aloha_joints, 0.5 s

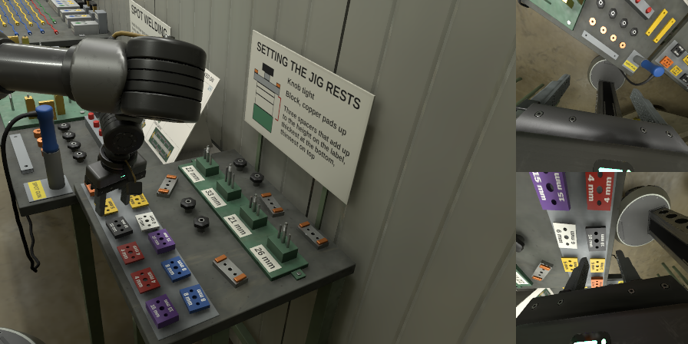R joints 106 66 -133 135 -51 -9 -115, 334 -334 81, 1 25 -97, -100 7 0, 50. L joints 126 28 -88 136 -78 36 -157, 353 159 349, 0 0 -100, 0 -100 0, 110. Torso joints 789. Base. Camera -126 -1008 683, 70 48 -53, 61 -79 10
[2.202, 0.481, -1.531, 2.380, -1.362, 0.620, -2.734, 1.00, 1.845, 1.151, -2.330, 2.364, -0.886, -0.163, -2.009, 0.45, 0.789, 0.000, 0.000, 0.000]

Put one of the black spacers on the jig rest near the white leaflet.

[2.201, 0.479, -1.531, 2.380, -1.361, 0.620, -2.733, 1.00, 1.647, 1.262, -2.195, 2.305, -0.860, -0.235, -1.998, 0.45, 0.789, 0.000, 0.000, 0.000]
